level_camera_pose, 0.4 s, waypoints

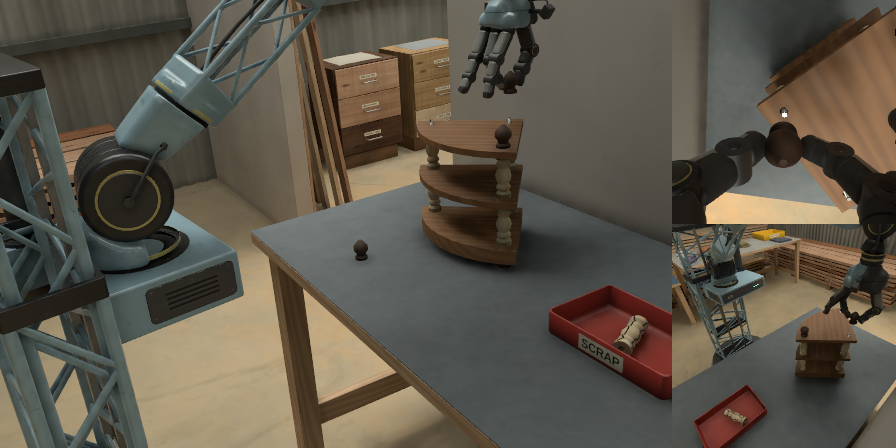R 333 329 1468, -1 100 0, -82 0 -57, 25, tips 0 -26 175, 30 94 177, 0 22 177, -30 103 174. Base. Camera 684, -4 39 92, 99 10 0
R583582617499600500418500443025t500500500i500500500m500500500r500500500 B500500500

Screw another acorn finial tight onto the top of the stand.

R583590617499600500418500443011t500518493m500472488r500505496
